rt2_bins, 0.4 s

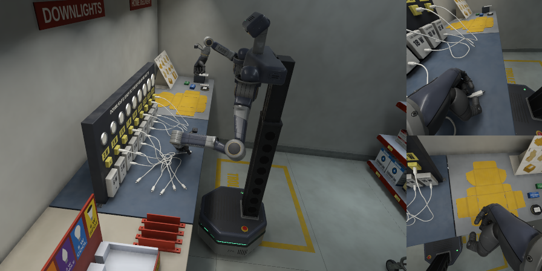R 354 -386 300, -27 51 -82, 69 -48 -53, 10, tips 17 29 107, 18 65 108, 7 43 74, -10 40 66, -22 39 60. L 352 176 15, -42 -22 -88, -47 88 0, 10, tips 17 -29 106, 18 -65 108, 6 -44 74, -10 -40 66, -21 -39 59. Base. Camera 227 1400 850, 3 -86 -50, -99 -8 8

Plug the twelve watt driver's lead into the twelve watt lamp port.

0 128 128 128 128 128 128 228 128 128 128 128 128 128 128 128 128 128 128 128 128 128 128 126 127 114 128 127 130 227 128 128 128 128 128 128 128 128 128 128 128 128 128 128 128 128 128 128
